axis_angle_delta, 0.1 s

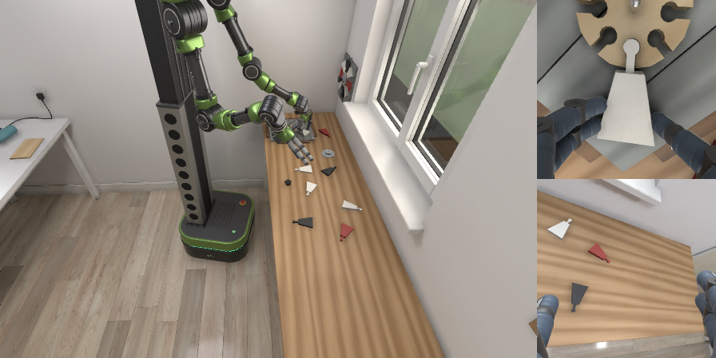R 548 -396 387, 66 -25 -71, 27 -81 53, 126, tips 0 -75 146, 12 74 147, -12 74 147. L 542 334 35, 0 -1 -100, 57 82 -1, 42, tips 0 30 145, 12 -26 146, -12 -31 147. Base. Camera 546 -1305 1092, -10 73 -67, 99 15 1

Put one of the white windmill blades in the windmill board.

right position: 0.0 0.0 0.0; index: 0.0 0.0 0.0; middle: 0.0 0.0 0.0
left position: 0.0 0.0 -0.1; gripper: 2.7; thumb: 0.0 -0.7 -0.2; index: 0.0 0.6 -0.1; middle: 0.0 0.7 -0.1
base: 0.0 0.0 0.0
